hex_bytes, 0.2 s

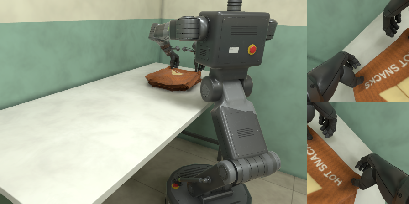R 328 410 1669, 2 100 7, 31 -7 95, 35, tips 15 22 125, 21 72 126, 4 72 126, -13 72 121, -28 74 109. L 173 410 1765, 4 100 5, -65 7 -76, 35, tips 15 -22 125, 21 -72 125, 4 -72 125, -13 -72 122, -28 -74 109. Base. Camera 481, 1 37 93, 100 -3 0

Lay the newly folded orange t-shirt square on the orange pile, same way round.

80480576B800800800A1F8008008008008008008008008008008008008008008008057FA7617FD8007E4A21800800800800800800800800800800800800800800800800800800
